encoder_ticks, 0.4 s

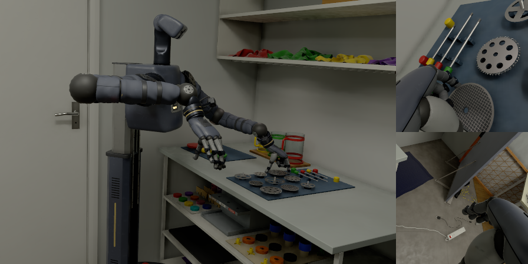R joints 69 101 -68 133 -120 73 -111, 399 -440 240, 0 0 -100, 87 -50 0, 96, tips 15 -12 123, 21 106 124, 4 106 125, -13 107 122, -28 104 102. L joints 28 53 -45 103 26 -66 59, 546 323 25, 0 0 -100, -97 -26 0, 64, tips 15 9 124, 15 -96 126, 6 -44 75, -10 -40 67, -21 -39 60. Torso joints 720. Base. Camera 725 -1649 565, -28 94 -19, 95 30 5
2832,3198,1276,3564,681,2876,779,96,15,-12,123,21,106,124,4,106,125,-13,107,122,-28,104,102,2372,2652,1536,3219,2339,1296,2714,64,15,9,124,15,-96,126,6,-44,75,-10,-40,67,-21,-39,60,720,0,0,2048

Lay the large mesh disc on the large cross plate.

2832,3198,1276,3564,681,2876,779,96,15,-12,123,21,106,124,4,106,125,-13,107,122,-28,104,102,2372,2652,1536,3219,2339,1295,2714,59,15,6,125,15,-92,126,6,-44,72,-10,-40,64,-21,-39,58,720,0,0,2048
